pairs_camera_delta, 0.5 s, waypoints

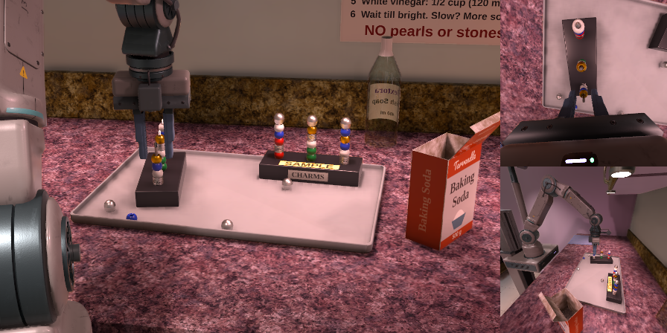R -145 -26 1114, 1 92 39, 100 -2 2, 28. Base. Camera 494, -1 -92 -39

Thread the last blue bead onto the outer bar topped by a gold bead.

position x=-19 y=+26 z=-38 rotation rx=+0.2 ry=+8.4 rz=+3.5 | base forward=+0 left=+0 turn_left=+0.0
